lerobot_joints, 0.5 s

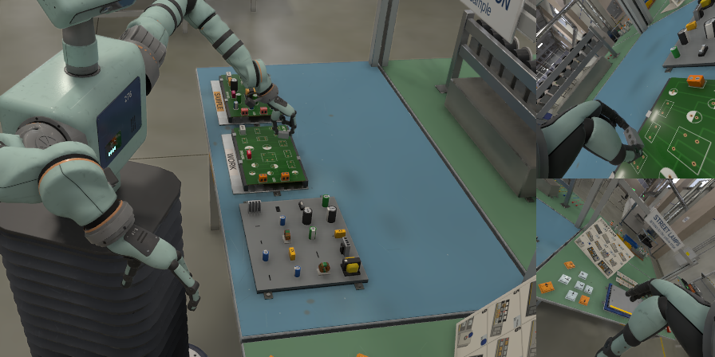R joints 54 131 -42 118 133 -62 32, 365 -434 422, 0 0 -100, 100 0 0, 81, tips 13 -10 103, 18 89 104, 3 90 105. L joints -43 95 4 108 52 -19 56, 309 540 82, 0 -1 -100, -99 -16 0, 16, tips 13 -20 105, 13 -60 106, 5 -36 55. Torso joints 310. Base. Camera 635 -942 1040, -19 78 -60, 96 27 4
{"right_j1.pos": 53.8, "right_j2.pos": 131.1, "right_j3.pos": -41.5, "right_j4.pos": 118.0, "right_j5.pos": 132.8, "right_j6.pos": -62.1, "right_j7.pos": 32.3, "right_grip.pos": 100, "right_thumb_x.pos": 12.6, "right_thumb_y.pos": -10.3, "right_thumb_z.pos": 103.3, "right_index_x.pos": 17.8, "right_index_y.pos": 89.0, "right_index_z.pos": 104.3, "right_middle_x.pos": 3.4, "right_middle_y.pos": 89.6, "right_middle_z.pos": 105.3, "left_j1.pos": -43.0, "left_j2.pos": 94.7, "left_j3.pos": 4.1, "left_j4.pos": 107.7, "left_j5.pos": 52.3, "left_j6.pos": -19.1, "left_j7.pos": 56.2, "left_grip.pos": 19, "left_thumb_x.pos": 12.6, "left_thumb_y.pos": -20.0, "left_thumb_z.pos": 104.8, "left_index_x.pos": 13.0, "left_index_y.pos": -60.2, "left_index_z.pos": 105.8, "left_middle_x.pos": 5.4, "left_middle_y.pos": -36.3, "left_middle_z.pos": 55.4, "t1.pos": 310.4, "forward.pos": 0.0, "left.pos": 0.0, "turn_left.pos": 0.0}

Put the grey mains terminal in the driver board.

{"right_j1.pos": 53.8, "right_j2.pos": 131.1, "right_j3.pos": -41.4, "right_j4.pos": 117.9, "right_j5.pos": 132.9, "right_j6.pos": -62.2, "right_j7.pos": 32.4, "right_grip.pos": 100, "right_thumb_x.pos": 12.6, "right_thumb_y.pos": -10.3, "right_thumb_z.pos": 103.3, "right_index_x.pos": 17.8, "right_index_y.pos": 89.0, "right_index_z.pos": 104.3, "right_middle_x.pos": 3.4, "right_middle_y.pos": 89.6, "right_middle_z.pos": 105.3, "left_j1.pos": -49.4, "left_j2.pos": 92.6, "left_j3.pos": 4.3, "left_j4.pos": 93.8, "left_j5.pos": 58.0, "left_j6.pos": -11.6, "left_j7.pos": 54.3, "left_grip.pos": 2, "left_thumb_x.pos": 13.4, "left_thumb_y.pos": -27.6, "left_thumb_z.pos": 103.6, "left_index_x.pos": 13.7, "left_index_y.pos": -52.7, "left_index_z.pos": 104.5, "left_middle_x.pos": 5.3, "left_middle_y.pos": -36.3, "left_middle_z.pos": 56.1, "t1.pos": 309.9, "forward.pos": 0.0, "left.pos": -0.2, "turn_left.pos": 0.0}
